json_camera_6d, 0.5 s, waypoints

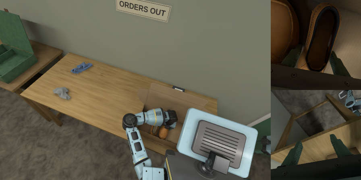R 812 388 902, -34 40 85, -57 63 -53, 70. L 249 316 1094, -6 60 79, 93 32 -17, 68. Base. Camera 1071, 6 -60 -79
{"right": {"position": [0.812, 0.388, 0.902], "rotation": [0.750, 0.661, -0.015, -0.568, 0.632, -0.528], "gripper": 0.070}, "left": {"position": [0.249, 0.316, 1.094], "rotation": [0.358, -0.729, 0.583, 0.932, 0.320, -0.172], "gripper": 0.068}, "base": [0.000, 0.000, 0.000]}

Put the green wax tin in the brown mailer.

{"right": {"position": [0.812, 0.388, 0.902], "rotation": [0.750, 0.661, -0.015, -0.568, 0.632, -0.528], "gripper": 0.070}, "left": {"position": [0.252, 0.284, 1.053], "rotation": [0.358, -0.728, 0.584, 0.932, 0.320, -0.173], "gripper": 0.068}, "base": [0.000, 0.000, 0.000]}
